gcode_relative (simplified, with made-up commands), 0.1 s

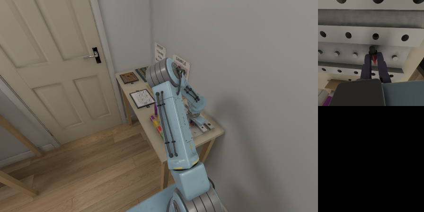R 435 -298 15, 10 -11 -99, -97 -24 -7, 13. Camera 14 147 664, 67 -34 -66, -45 -89 0

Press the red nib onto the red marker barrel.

G91 G1 X7.5 Y5.5 Z1.6 A-0.2 B0.3 C4.3 S9.7
